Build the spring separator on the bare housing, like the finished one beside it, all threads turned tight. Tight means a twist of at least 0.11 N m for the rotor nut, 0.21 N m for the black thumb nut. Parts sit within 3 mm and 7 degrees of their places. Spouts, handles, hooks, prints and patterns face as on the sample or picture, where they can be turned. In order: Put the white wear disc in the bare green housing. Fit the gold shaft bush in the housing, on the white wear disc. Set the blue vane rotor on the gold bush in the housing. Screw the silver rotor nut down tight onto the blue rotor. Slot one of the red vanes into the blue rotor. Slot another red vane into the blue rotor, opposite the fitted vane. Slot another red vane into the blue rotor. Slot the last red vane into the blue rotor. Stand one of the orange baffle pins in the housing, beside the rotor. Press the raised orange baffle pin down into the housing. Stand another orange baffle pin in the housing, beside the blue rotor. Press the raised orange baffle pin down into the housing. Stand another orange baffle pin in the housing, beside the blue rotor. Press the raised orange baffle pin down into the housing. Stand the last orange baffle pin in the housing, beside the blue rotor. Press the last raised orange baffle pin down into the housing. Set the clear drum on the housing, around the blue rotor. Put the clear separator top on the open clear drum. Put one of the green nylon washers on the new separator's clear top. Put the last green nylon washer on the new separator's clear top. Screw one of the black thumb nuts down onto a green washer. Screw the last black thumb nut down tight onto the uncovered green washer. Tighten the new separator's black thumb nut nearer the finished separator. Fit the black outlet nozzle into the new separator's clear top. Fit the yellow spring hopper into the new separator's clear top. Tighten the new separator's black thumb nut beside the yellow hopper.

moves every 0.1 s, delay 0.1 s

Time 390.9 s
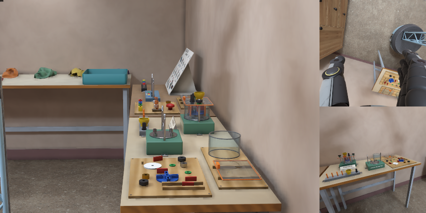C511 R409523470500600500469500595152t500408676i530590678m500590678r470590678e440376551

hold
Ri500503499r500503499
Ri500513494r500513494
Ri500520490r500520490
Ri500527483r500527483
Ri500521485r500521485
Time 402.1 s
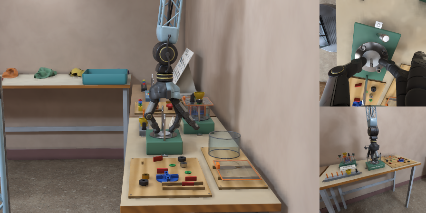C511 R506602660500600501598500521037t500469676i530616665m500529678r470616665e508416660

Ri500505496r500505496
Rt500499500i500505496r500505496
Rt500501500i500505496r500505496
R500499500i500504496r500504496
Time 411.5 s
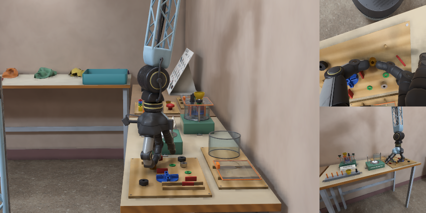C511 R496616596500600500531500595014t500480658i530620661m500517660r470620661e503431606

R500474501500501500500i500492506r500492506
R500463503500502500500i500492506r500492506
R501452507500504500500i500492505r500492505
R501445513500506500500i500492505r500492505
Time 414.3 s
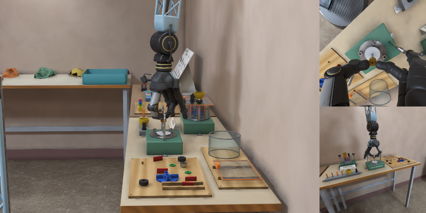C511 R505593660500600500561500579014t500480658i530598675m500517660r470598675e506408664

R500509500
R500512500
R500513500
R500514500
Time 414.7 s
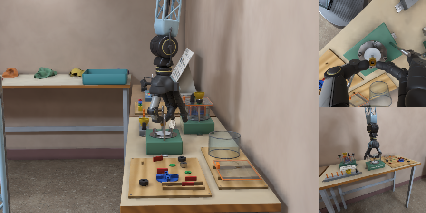C511 R506597660500600500561500579014t500480658i530598675m500517660r470598675e507412664

R500513500
R500512500
R499509500
R500506500
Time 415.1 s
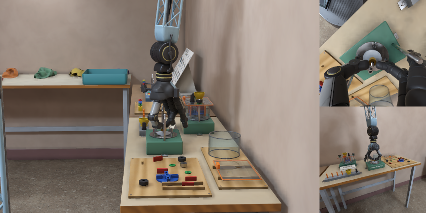C511 R505603660500600500561500579014t500480658i530598675m500517660r470598675e508418665

hold
hold
hold
Rt500503499i500499500m500495498r500499500
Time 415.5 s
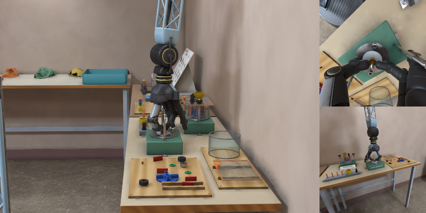C511 R506604660500600500561500579014t500480658i530597675m500517660r470597675e508418665

Rt500501500m500498500
Rt500499500i500501500m500501500r500501500
Ri500501500r500501500
Rt500498500m500502500
Rt500499500i500511494r500510494
Ri500518488r500518488
Ri500518488r500519487
Ri500514489r500515489
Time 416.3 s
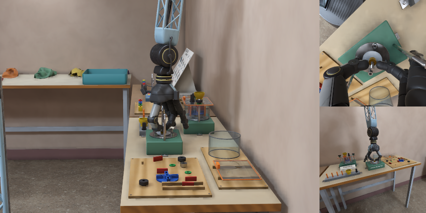C511 R506604660500600500561500579017t500478658i530611668m500519660r470611668e508418665

R500498499i500509492r500510492
R500489499i500505496
R500477496r500503497
R500465485
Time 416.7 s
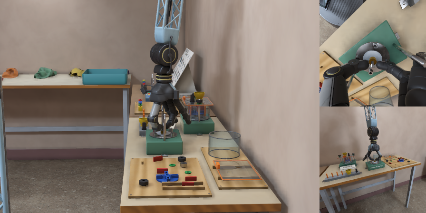C511 R506601660500600500561499579017t500478658i530620661m500519660r470623658e507414664

R500459472i500505496r500501499
R500458465
R500461465i500502498
R500468472
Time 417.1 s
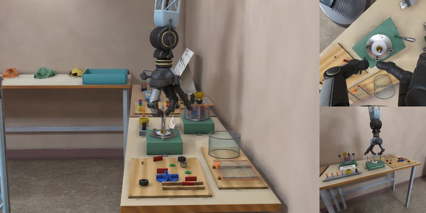C511 R506584648501600500561499579017t500478658i530624657m500519660r470624657e505397651

R500477480
R500488489
hold
hold
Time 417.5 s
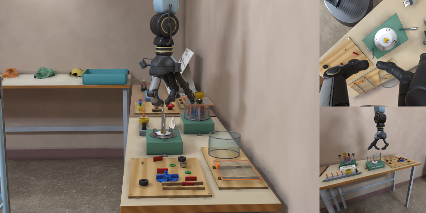C511 R506576641500600501561499579017t500478658i530625657m500519660r470624657e502390644

hold
Rt500497503m500503502
Rt500483514m500518513
Rt500459521m500544520
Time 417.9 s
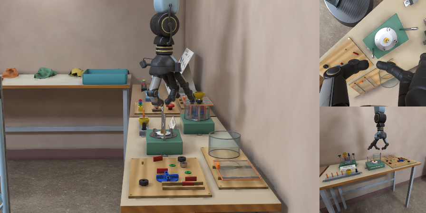C511 R506576641500600500561500579021t500477660i530625657m500521662r470624657e503391645

Rt500442516m500557515
Rt500449506m500550504
Rt500466497m500530497
Rt500483496
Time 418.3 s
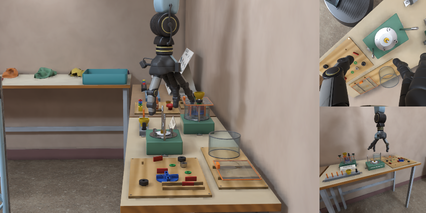C511 R506576641500600500561500579141t500419680i530625657m500583680r470624657e503391645

hold
hold
R500501489500503500500t500502499m500497500
R501503476500507500500t500506499m500493500
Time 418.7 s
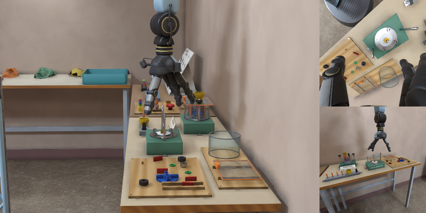C511 R506576641500600500561500579152t500408676i530625657m500590678r470624657e503391643

R501510460500512500500t500509499m500490500
R502517450501516500500t500510499m500490499
R502523442501519500500t500510500m500490500
R502525439501520499500t500508500m500490500
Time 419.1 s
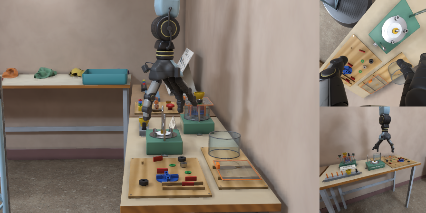C511 R506581624500600501575499566135t500419676i530625657m500578678r470624657e502397623

R501526439500520499500t500507500m500490500
R501526439500520499500t500506500m500489500
R502527439500521499500t500506500m500489500
R501528439500521499500t500507500m500489500
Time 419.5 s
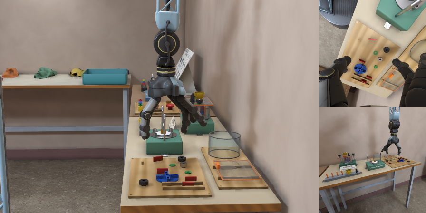C511 R507592598501600501591499541114t500428676i530625657m500565678r470624657e497408598

R501528443500519499500t500508500m500489500
R501527449499517499500t500509500m500489500
R501524463499513499500t500509500m500495500
R501519478499508499500t500509500m500496500
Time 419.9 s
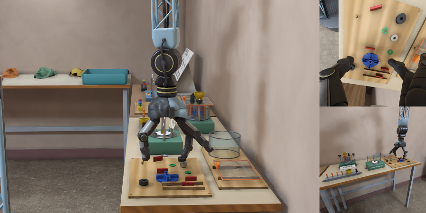C511 R507604575502600501599498515092t500436676i530625657m500551678r470624657e490421580

R501511491t500509500
Rt500509500
R500500500500500499500t500500499i500499501m500494500r500499501
Rt500510499i500495504m500479497r500496503
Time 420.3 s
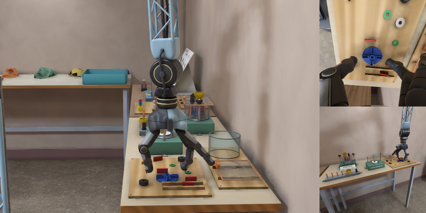C511 R507608572502600500599498511080t500446676i530625657m500549678r470624657e489424579

Rt500501500i500500499m500501500r500501500
R500501500t500504500i500501499m500502500r500501499
R500507500t500499500i500503497m500511501r500502499
R499514500500501500500t500501500
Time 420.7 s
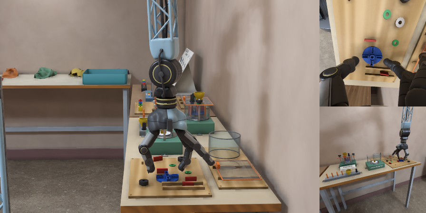C511 R507608571503600500599497511071t500449676i530624657m500544678r470624657e489425578

R499515500
R499512501
hold
hold
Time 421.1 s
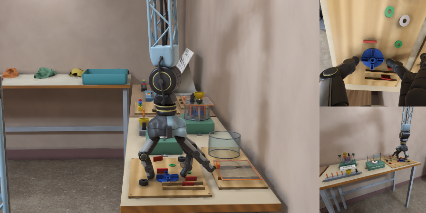C511 R507614571503600500599497510075t500450676i530624657m500548678r470625657e490429578

R500501500t500499500
hold
Rt500502500m500498500
Rt500505500m500495500
hold
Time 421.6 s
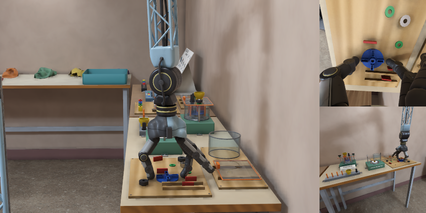C511 R507614571502600500599498510075t500450676i530624657m500548678r470625657e490429578

Rt500505500m500495500
Rt500505500m500495500
Rt500505500m500495500
Rt500505500m500495500
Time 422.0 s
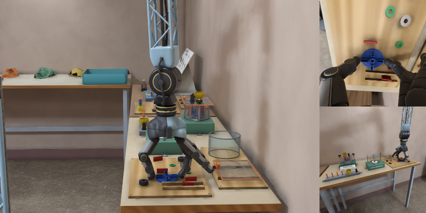C511 R507614571502600500600498510066t500453676i530624657m500542678r470625657e490429579

Rt500502500m500498500
Rt500505500i500499502m500494499r500498502
Rt500506499i500495504m500491498r500493506
R501500500i500493506r500491507
R501493500t500507499i500492506m500491499r500492507
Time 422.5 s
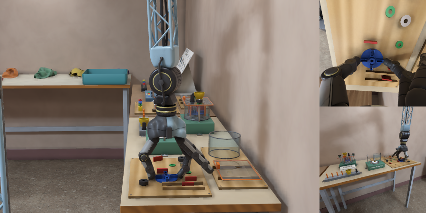C511 R507614571502600500600498510063t500453676i530621660m500540678r470620661e490429579

R500484501t500507499i500492506r500492506
R499469506i500492506r500492505
R499459515i500492505r500492505
R500453530500501500500i500492505r500492505
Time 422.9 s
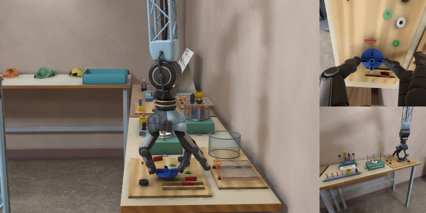C511 R507605573503600500599497510063t500454676i530612667m500540678r470609669e490418581

R499455545i500492505r500492505
R499462556500501501500i500492505m500491498r500493504
R498469561500501501500i500492504
R498474564500501501500i500492504r500497501
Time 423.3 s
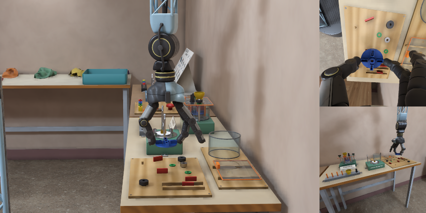C511 R507588592503600500600497508062t500454676i530602673m500540678r470601674e496401599

R498476565500501501500
R498477565i500496502r500497501
R498478565500501500500r500496501
R499479564
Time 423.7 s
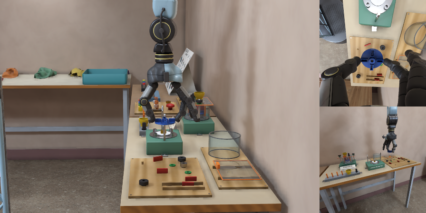C511 R506577619503600500600497507062t500454676i530595676m500540678r470597675e500391624

R498481565501501501500
R499490566501501501500
R498503564
R499524553500501500500
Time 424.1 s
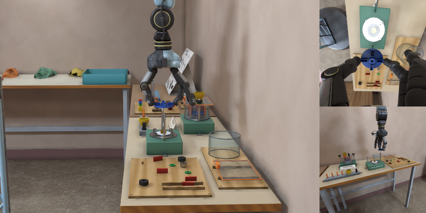C511 R506572646502600500600498505062t500454676i530595676m500540678r470594676e501387649

R500541538
R499543519
R500533506
R500517500
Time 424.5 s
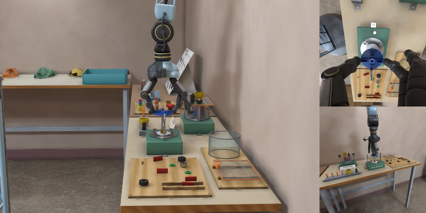C511 R506586660502600500600498504062t500454676i530595676m500540678r470594676e506402659

R500506500
hold
R499500500
hold
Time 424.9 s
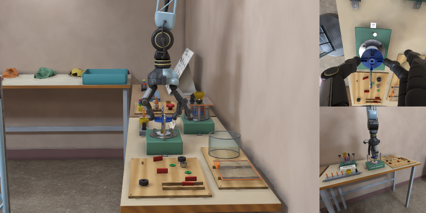C511 R505589660502600500600498504062t500454676i530595676m500540678r470594676e506404659

R500502500501501500500
R501504500
R501506499
R501507500
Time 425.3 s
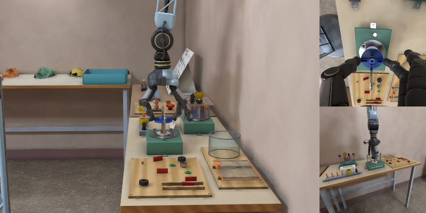C511 R506591660502600501600498504062t500454676i530595676m500540678r470594676e507405657

R500509500
R500511500
R500513499
R500513500
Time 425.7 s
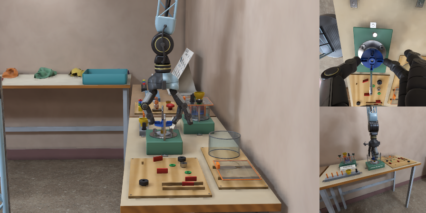C511 R506595660502600501600498504062t500454676i530595676m500540678r470594676e508410657

R500509500
R500506500
hold
hold
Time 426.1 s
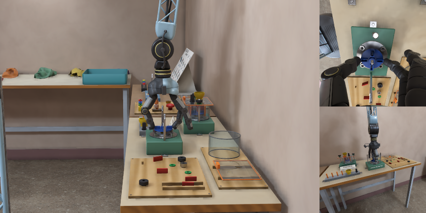C511 R506598660502600501600498504062t500454676i530595676m500540678r470594676e508413657

hold
hold
R500500500500500501500t500503500m500495500
Rt500499500m500499500
R500500500m500501500
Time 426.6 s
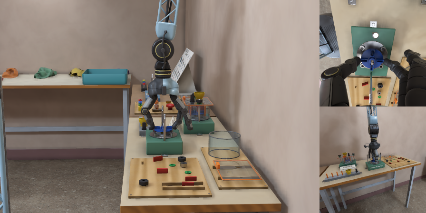C511 R506598660502600501600498503064t500454676i530595676m500540678r470594676e508413657

Rt500499500
Rt500499500m500501500
Ri500502499m500501500r500502499
Rt500495500m500505500
Rt500496500m500504500
Rt500497500i500510495m500504500r500510495
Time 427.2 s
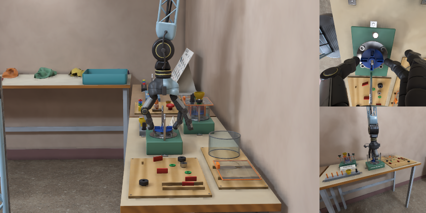C511 R506598660502600501600498504072t500450676i530596675m500545678r470596675e508413657

Rt500501500i500519489r500515492
Rt500501500i500520488m500502500r500521488
Ri500517488r500517489
Ri500510492r500512491
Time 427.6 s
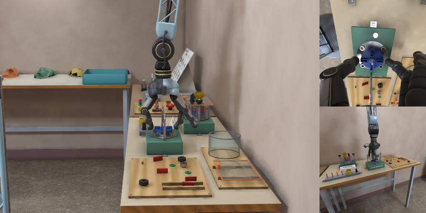C511 R506598660502600501600498504074t500450676i530618663m500547678r470618663e508413657

Ri500506495r500506495
Ri500504497
Rr500503497
hold
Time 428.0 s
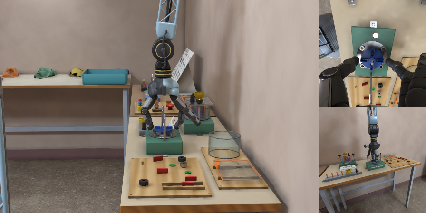C511 R506598660502600501600498504074t500450676i530624657m500547678r470624658e508413657

R500494498500499500500t500504500m500497500r500501499
R501483494500498500500t500507500i500501499m500493500
R505477482500492500500t500510500m500490500
R509480464500482500500t500511500m500489500
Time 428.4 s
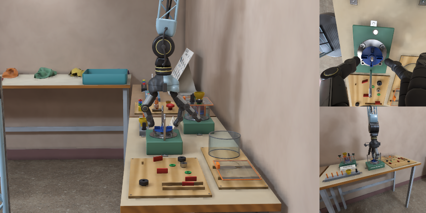C511 R507593657502600501600498509063t500455676i530623658m500541678r470625657e507407655

R513485448500474501500t500512500m500488500
R516488438500470501500t500512500m500488500
R518489434500469501500t500503499m500496499
R517491433499468500500t500512497i500499501m500482495r500496504
